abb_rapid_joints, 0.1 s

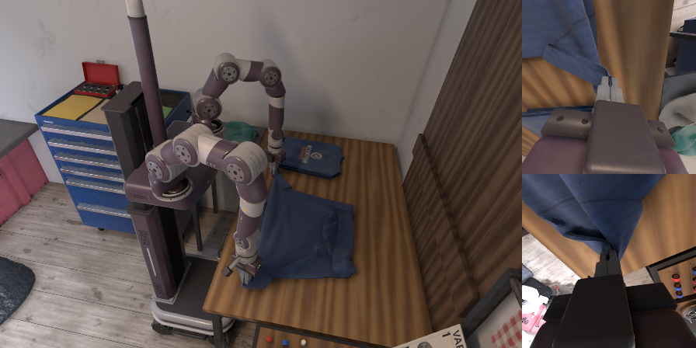R joints 20 49 26 111 3 -6 -93, 331 -289 861, 0 -1 -100, 94 -34 0, 4. L joints 26 31 57 88 -4 3 -136, 325 316 861, 0 0 -100, -91 41 0, 5. Torso joints 823. Base. Camera 476 -926 1865, -13 76 -64, 98 19 3
T_ROB_R: MoveAbsJ [20.2,48.8,26.2,110.9,3.0,-6.0,-93.4], vmax, fine, tool0;
T_ROB_R: g_MoveTo 4.5;
T_ROB_L: MoveAbsJ [25.5,31.0,57.2,88.4,-3.9,3.4,-136.0], vmax, fine, tool0;
T_ROB_L: g_MoveTo 4.8;
Set_torso [822.9];
Set_base [0.0,0.0,0.0];

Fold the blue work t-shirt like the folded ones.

T_ROB_R: MoveAbsJ [21.3,49.1,26.0,110.7,3.7,-5.9,-95.1], vmax, fine, tool0;
T_ROB_R: g_MoveTo 0.0;
T_ROB_L: MoveAbsJ [25.9,31.0,57.0,88.4,-4.0,3.4,-136.3], vmax, fine, tool0;
T_ROB_L: g_MoveTo 6.7;
